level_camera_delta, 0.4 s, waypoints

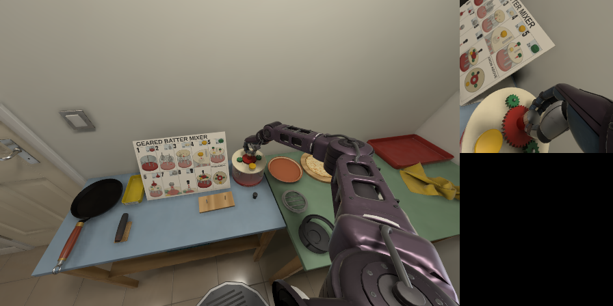R 98 527 549, 1 100 0, -64 1 77, 19, tips 12 21 104, 21 53 105, 4 53 105, -8 34 50, -18 33 45. Base. Head -21 44. Camera 706, 0 70 72, 100 0 0

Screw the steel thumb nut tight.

R500499500500576501486t504523492i497487495m500487494r500500499l500501498 B499500500
